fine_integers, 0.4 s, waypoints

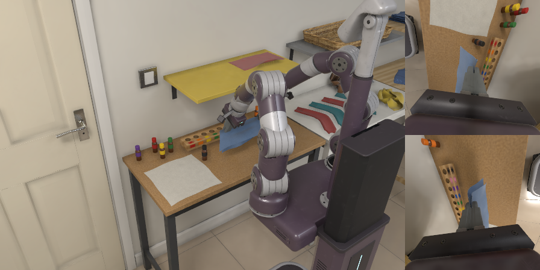R 450 -111 207, 47 1 -88, -88 0 -47, 2. L 452 72 207, 46 0 -89, 89 0 46, 2. Base. Camera -604 866 1027, 71 -45 -54, -55 -84 -2
45012,-11057,20735,-19424,19425,-4775,214,45206,7150,20713,19517,19623,4748,191,0,0,0

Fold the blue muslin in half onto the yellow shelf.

44931,-11044,25641,-19429,19426,-4792,135,45199,7192,25627,19517,19625,4764,141,-4,-5,0
